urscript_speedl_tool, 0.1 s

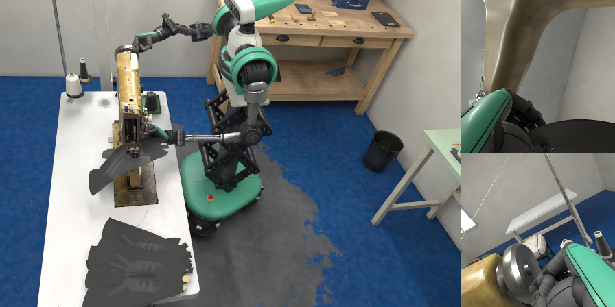R -263 992 1553, -13 38 -91, -99 -1 14, 0, tips 21 44 80, 17 47 124, 6 44 75, -10 40 66, -22 39 59. L -206 1174 1176, -65 10 -75, 37 91 -20, 18, tips 15 -29 125, 21 -62 125, 4 -63 125, -12 -63 122, -28 -65 109. Base. Camera 1367, 12 71 70, 99 -16 0

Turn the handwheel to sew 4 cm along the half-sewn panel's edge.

speedl(in_tool([0.010, -0.010, 0.024, 0.00, 0.00, 0.00]), a=5) # right
rq_move(255) # right
set_thumb([0.000, 0.000, 0.000]) # right
set_index([0.000, 0.000, 0.000]) # right
set_middle([0.000, 0.000, 0.000]) # right
set_ring([0.000, 0.000, 0.000]) # right
set_little([0.000, 0.000, 0.000]) # right
speedl(in_tool([-0.003, -0.006, -0.001, 0.00, 0.00, 0.00]), a=5) # left
rq_move(230) # left
set_thumb([0.001, -0.015, 0.000]) # left
set_index([0.000, 0.015, 0.000]) # left
set_middle([0.000, 0.015, 0.000]) # left
set_ring([0.000, 0.015, 0.000]) # left
set_little([0.005, 0.016, 0.000]) # left
set_base([0.000, 0.000, 0.00])
